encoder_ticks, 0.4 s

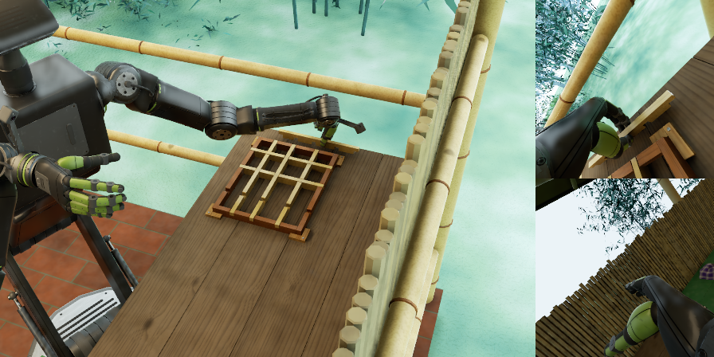R joints 61 20 -30 139 20 -89 117, 449 -25 1297, 49 86 -11, 87 -47 15, 96, tips 15 -12 123, 21 106 124, 4 106 125, -13 107 122, -28 104 102. L joints 20 46 34 51 -17 -91 57, 239 765 811, -23 -11 -97, 41 -91 1, 6, tips 15 -36 123, 23 -57 125, 6 -58 125, -10 -40 59, -19 -35 60. Torso joints 429. Base. Camera 1230 -379 1998, -55 50 -66, 69 72 -3
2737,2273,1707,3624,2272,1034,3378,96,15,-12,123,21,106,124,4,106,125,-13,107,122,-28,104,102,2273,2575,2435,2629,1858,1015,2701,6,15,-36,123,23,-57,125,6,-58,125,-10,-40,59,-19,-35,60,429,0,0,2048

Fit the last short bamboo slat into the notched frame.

2737,2273,1707,3624,2272,1035,3378,96,15,-12,123,21,106,124,4,106,125,-13,107,122,-28,104,102,2231,2530,2442,2855,1843,836,2679,0,19,-62,111,21,-42,119,5,-45,118,-10,-40,59,-18,-35,61,429,0,0,2048
